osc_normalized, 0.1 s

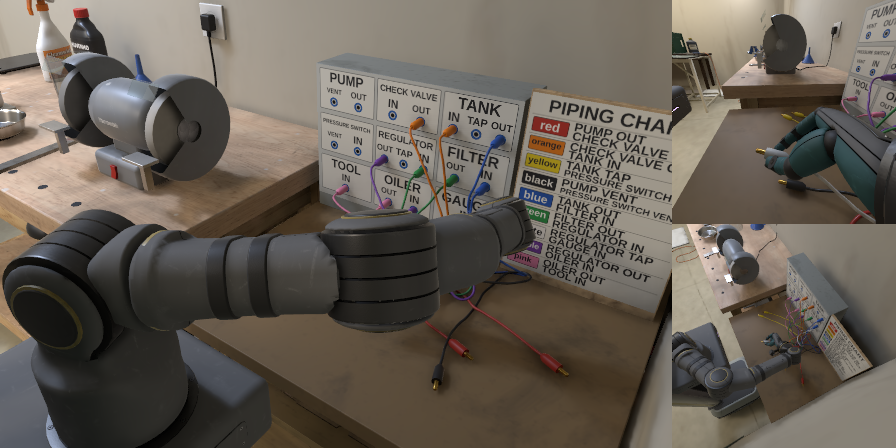R 407 -65 87, -59 39 -70, 48 87 9, 4, tips 15 26 104, 13 48 106, 6 38 53. Base. Camera -118 -407 550, 69 51 -51, 59 -81 -1

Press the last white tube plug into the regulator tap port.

[0.027, 0.043, 0.028, -0.016, 0.001, -0.192, 1.00, 0.009, 0.006, 0.000, 0.000, 0.000, 0.000, 0.000, 0.000, 0.000, 0.000, 0.000, 0.000]
